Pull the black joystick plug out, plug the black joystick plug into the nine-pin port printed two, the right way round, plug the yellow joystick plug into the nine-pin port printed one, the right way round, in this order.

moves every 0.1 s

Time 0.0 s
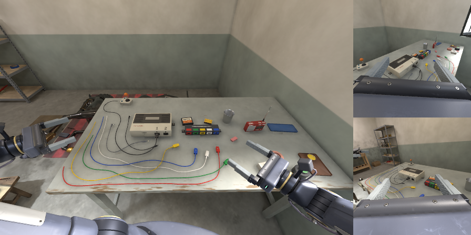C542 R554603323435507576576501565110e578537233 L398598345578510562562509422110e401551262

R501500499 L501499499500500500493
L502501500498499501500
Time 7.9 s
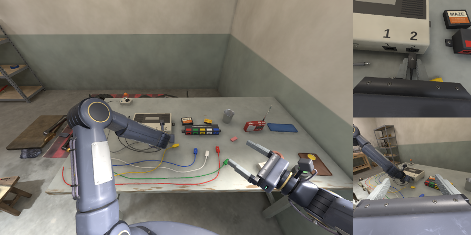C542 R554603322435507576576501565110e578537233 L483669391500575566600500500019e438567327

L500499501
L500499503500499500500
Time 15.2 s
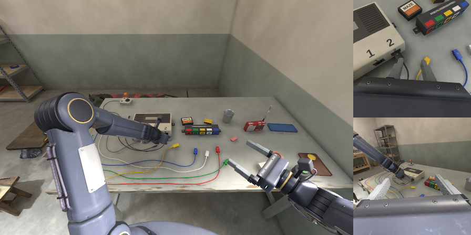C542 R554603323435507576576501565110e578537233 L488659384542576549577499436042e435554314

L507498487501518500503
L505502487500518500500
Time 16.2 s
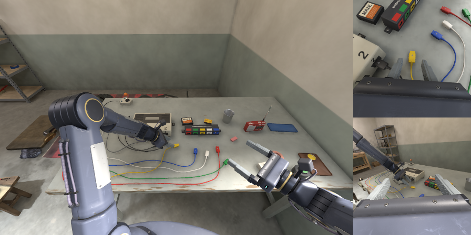C542 R554603323435507576576501565110e578537233 L493663377560576526539500408045e439556318

hold
hold
L504506501
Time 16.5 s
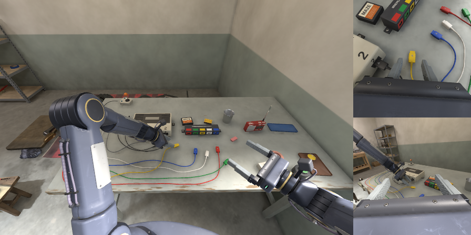C542 R554603323435507576576501565110e578537233 L493663377560576526539500408045e439556318

L508512503500500500495
L510517503
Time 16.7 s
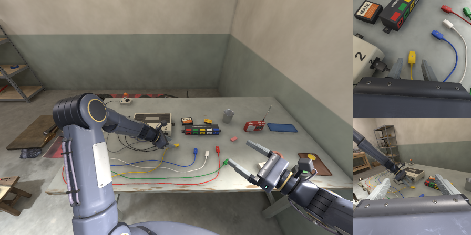C542 R554603323435507576576501565110e578537233 L495665378560576526539500408045e440558320

L510518503501500499492
L507516502
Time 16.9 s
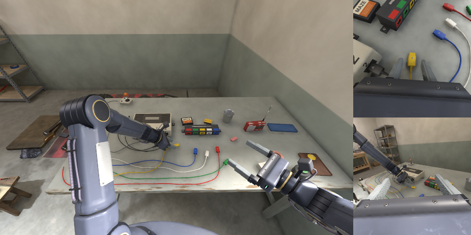C542 R554603323435507576576501565110e578537233 L497669379560575526539500408037e440561323

L504511501500500500500e504508508
L503505500
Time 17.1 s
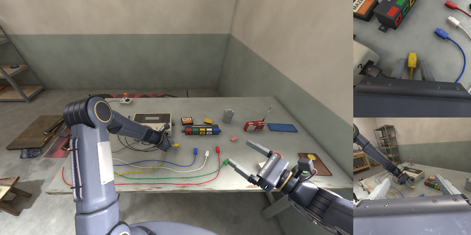C542 R554603323435507576576501565110e578537233 L498672379561575526539500408037e440563325

hold
hold
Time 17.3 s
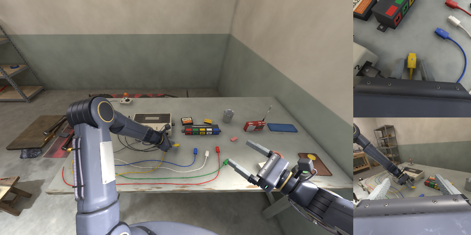C542 R554603323435507576576501565110e578537233 L498672379560575526539500408037e441564325

L499499500500500500463
hold
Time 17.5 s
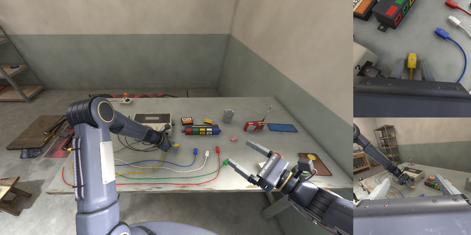C542 R554603323435507576576501565110e578537233 L498672379560575526539500408037e441564325

hold
hold
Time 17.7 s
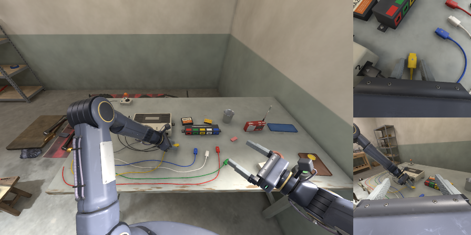C542 R554603323435507576576501565110e578537233 L498672379560576526539500408032e441564325

hold
hold
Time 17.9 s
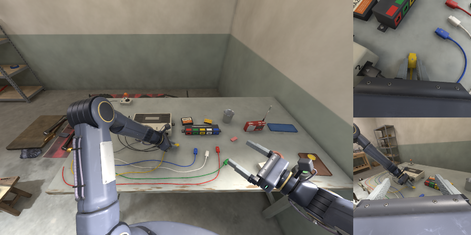C542 R554603323435507576576501565110e578537233 L498672379560576526539500408020e441564325

hold
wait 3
L499491499
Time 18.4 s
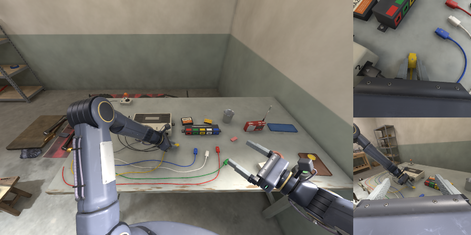C542 R554603323435507576576501565110e578537233 L498672379560576525539500408019e441564325

L498484499500498500500
L496482500500493500500
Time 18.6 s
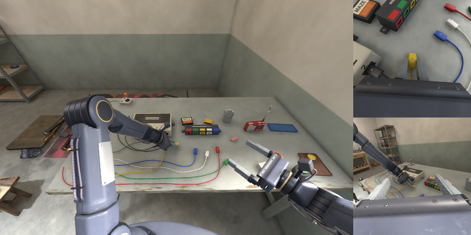C542 R554603323435507576576501565110e578537233 L498668379560576527541500409019e442561323

L495486502500487500500
L493488503500483500500
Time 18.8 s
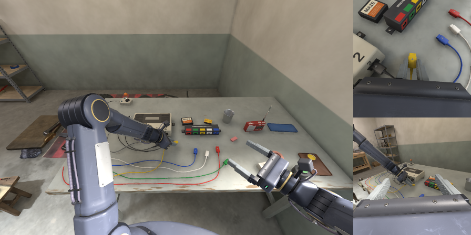C542 R554603323435507576576501565110e578537233 L496666380557576533551500414019e441559321

L490488503500482500500
L488488503501482500500
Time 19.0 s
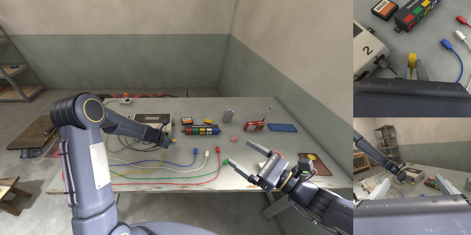C542 R554603323435507576576501565110e578537233 L494663381552575540562500421019e439557318

L488490503500482500500
L487493502500484500500e461511496
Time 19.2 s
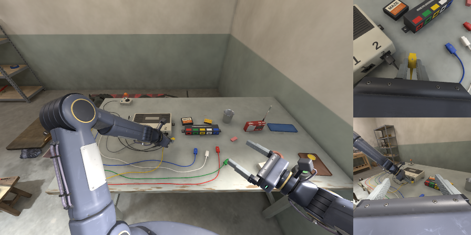C542 R554603323435507576576501565110e578537233 L492662382546576546571500430019e435556317

L487494501500485500500e453519499
L485493503500485500500e460518498
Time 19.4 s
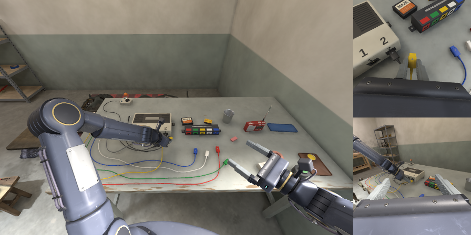C542 R554603323435507575576501565110e578537233 L489661382541576551578500438019e425560316

L486493504500484500500e478511498
L484496504500482500500e488507499
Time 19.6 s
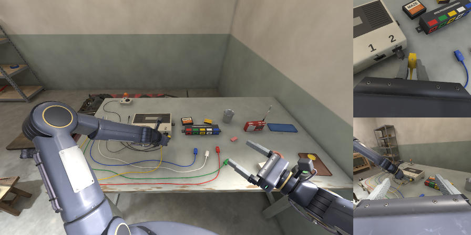C542 R554603323435507576576501565110e578537233 L486660383535576555585500447019e420562316

L483497504501481500500
L483499505501481500500
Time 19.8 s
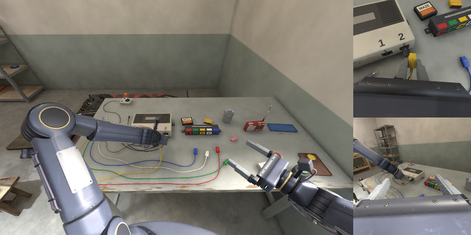C542 R554603323435507576576501565110e578537233 L482659384527575560591500459019e418564315

L483500505500482500500
L483502504500482500500
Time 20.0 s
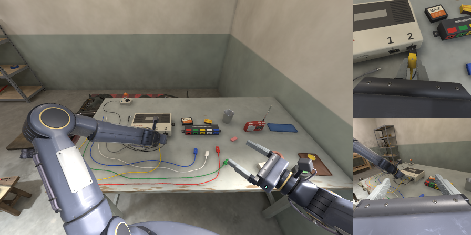C542 R554603323435507576576501565110e578537233 L479660385519576563596500472019e417565316

L483503504500482500500
L485505504500482500500
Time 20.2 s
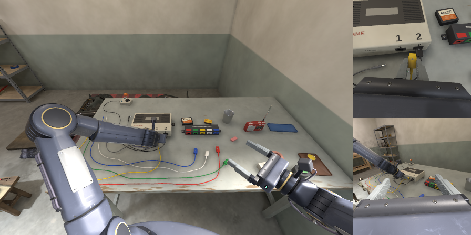C542 R554603323435507576576501565110e578537233 L475661386511576565599499484019e418565317

L486505504500483500500
L488506504500487501500
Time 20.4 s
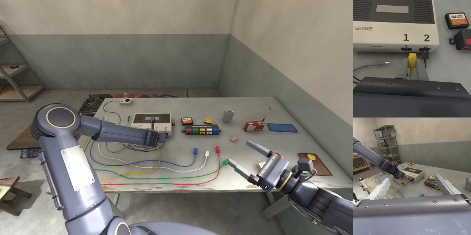C542 R554603323435507576576501565110e578537233 L473662387503576565600499496019e419567319

L489509506500492500500
L492511507500496500500
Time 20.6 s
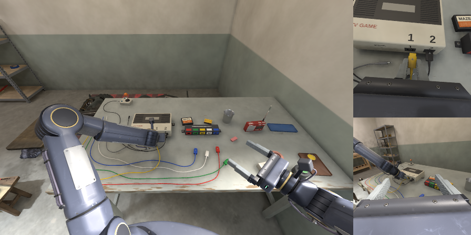C542 R554603323435507576576501565110e578537233 L470664389500576565600500500019e419568320

L494511506500498500500
L497508504
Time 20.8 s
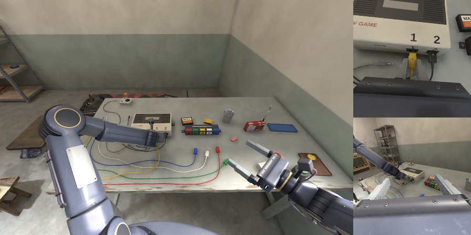C542 R554603323435507576576501565110e578537233 L470666390499576565600500502019e419570322

hold
hold
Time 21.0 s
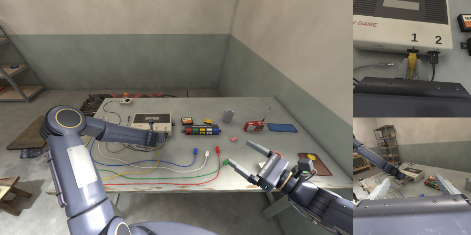C542 R554603323435507576576501565110e578537233 L469667391499576565600500502019e419571322

hold
L500499501
L500499503
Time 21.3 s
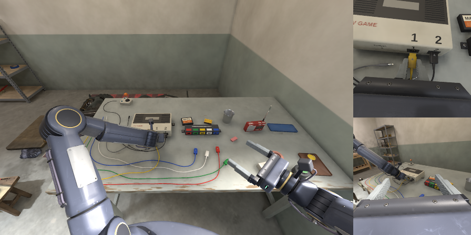C542 R554603323435507576576501565110e578537233 L469667391499576565600500501019e419571322

L500500504500499500500
L500499503
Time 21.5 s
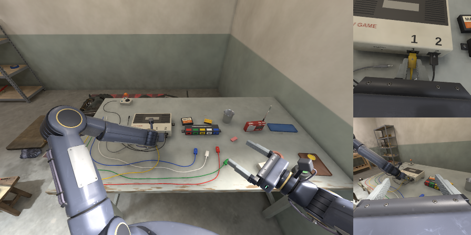C542 R554603323435507576576501565110e578537233 L469667392499576565600500502019e419571323

L500499503
L500499503
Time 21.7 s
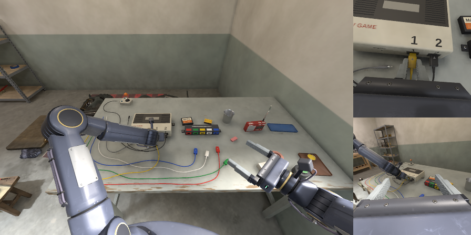C542 R554603323435507576576501565110e578537233 L469667392499576565600500502019e419572323

L500499504
L500499505
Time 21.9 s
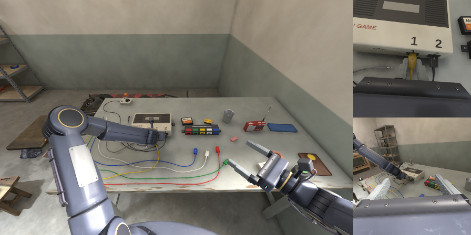C542 R554603323435507576576501565110e578537233 L470667393499576565600500502019e420572323

L500499508
L500500510
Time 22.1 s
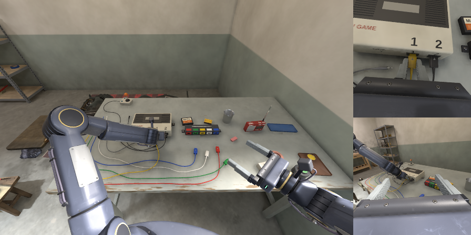C542 R554603323435507576576501565110e578537233 L470667394499576565600500502019e420572324

L500500511
R500500500 L499499512
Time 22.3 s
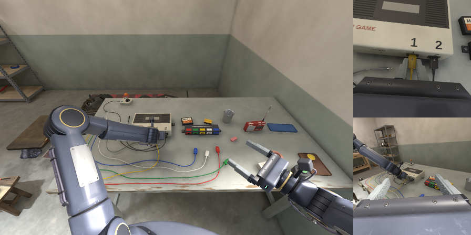C542 R554603323435507576576501565110e578537234 L470667395499577564600500502019e420572324

L499499512
hold
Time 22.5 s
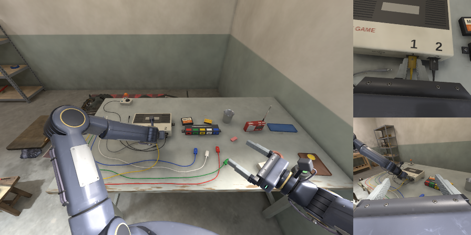C542 R554603323435507576576501565110e578537234 L470667395499577564600500502019e420572324

L499499510
hold
hold
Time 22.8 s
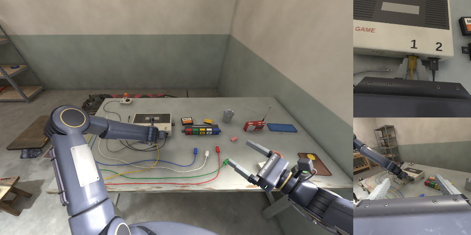C542 R554603323435507576576501565110e578537234 L469667396499577563600500502019e420572325

L500499506
L500499503
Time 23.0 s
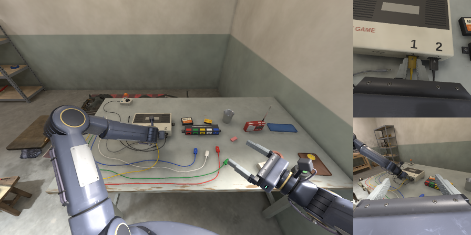C542 R554603323435507576576501565110e578537234 L469667395499577564600500502019e420572324

L500499500
L500499498502500500500
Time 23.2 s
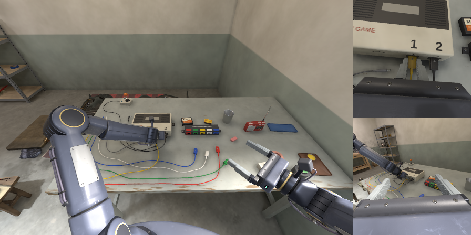C542 R554603323435507576576501565110e578537233 L469667395499576565600500502019e420572324

L500499497
hold
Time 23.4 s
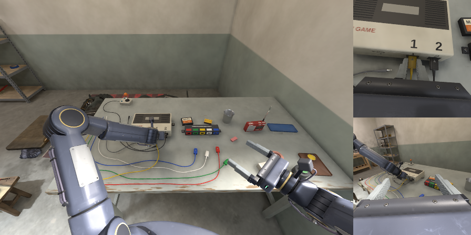C542 R554603323435507576576501565110e578537233 L469667394499576565600500502019e420572323

hold
hold
L500499499
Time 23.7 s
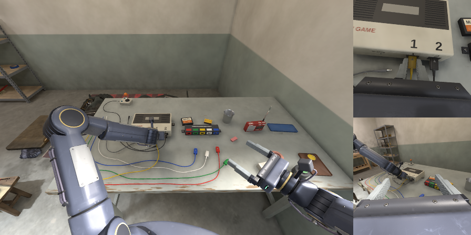C542 R554603322435507576576501565110e578537233 L469667394499576566600500502019e420572323

hold
hold
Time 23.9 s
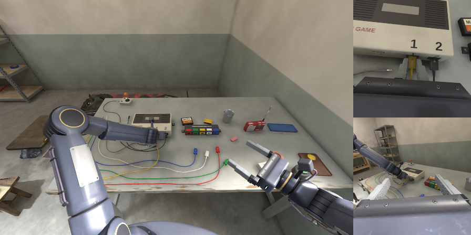C542 R554603322435507576576501565110e578537233 L469667395499576565600500502019e420572324

hold
L500499498500500500518
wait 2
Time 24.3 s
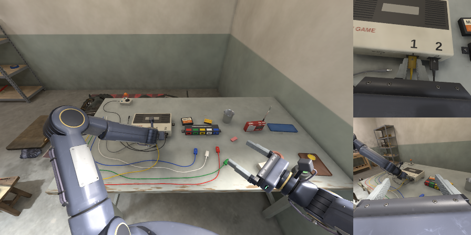C542 R554603322435507576576501565110e578537233 L469667395499576565600500502019e420572324

hold
hold
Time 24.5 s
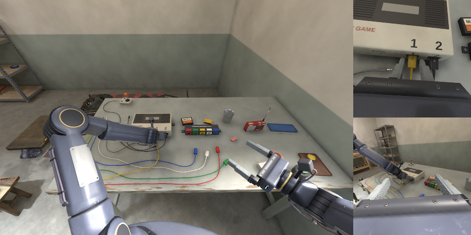C542 R554603323435507576576501565110e578537233 L469667394499576565600500502037e420572324

hold
hold
L500495496
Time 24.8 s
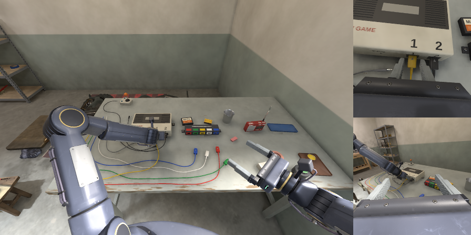C542 R554603323435507576576501565110e578537233 L469667394499576565600500502037e420572324

L500489491
L500480485
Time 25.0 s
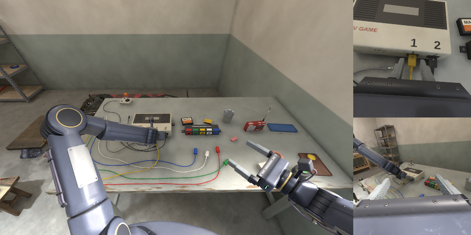C542 R554603323435507576576501565110e578537233 L469664392499576565600500502037e420570322

L500473481500500500509
L500468481
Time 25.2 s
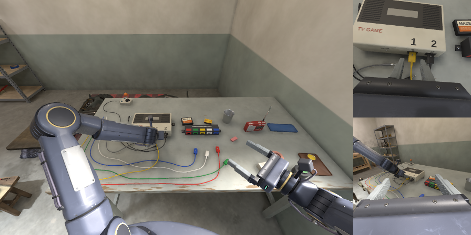C542 R554603323435507576576501565110e578537233 L469658388499576565600500502037e419566318

L501467482500500500517
L501469484
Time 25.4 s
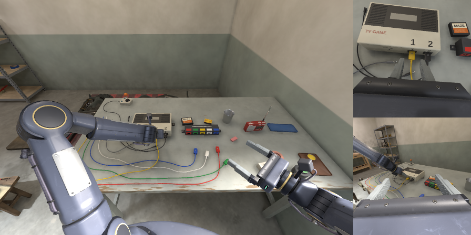C542 R554603323435507576576501565110e578537233 L470652385499575566600500502043e420560313

L500474487500500500522
L500479490
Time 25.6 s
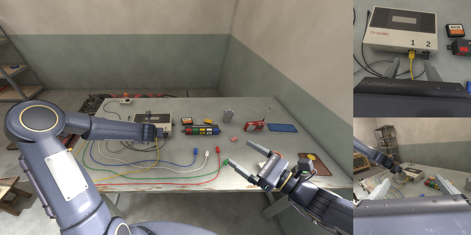C542 R554603323435507576576501565110e578537233 L470647382499575566600500502059e420556308

L500482493
L500489496
